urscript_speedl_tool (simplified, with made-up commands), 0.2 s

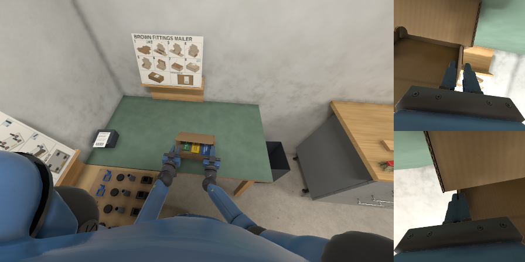R 97 801 431, 15 8 99, -99 -2 15, 2. L -125 789 428, 13 31 94, -99 0 13, 20. Base. Head 8 55. Camera 915, 0 82 57, 100 0 0

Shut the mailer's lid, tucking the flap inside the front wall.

right: speedl(in_tool([0.000, 0.000, 0.000, 0.00, 0.00, 0.00]), a=5)
right: rq_move(254)
left: speedl(in_tool([-0.026, -0.009, -0.042, 0.10, 0.12, 0.19]), a=5)
left: rq_move(177)
set_base([0.000, 0.000, 0.00])
set_head([0.00, 0.00])
